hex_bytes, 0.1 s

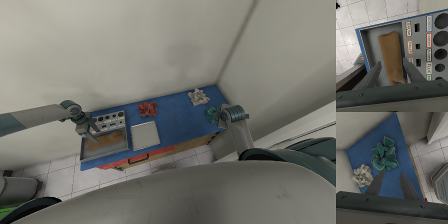R 324 694 381, 10 91 41, -22 42 -88, 51. L -462 740 276, 5 98 -17, -27 18 95, 70. Base. Head -12 58. Camera 1611, 0 85 53, 100 0 0

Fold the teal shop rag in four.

85E7B48457BE830896A0F800800800800800800731800800800800800
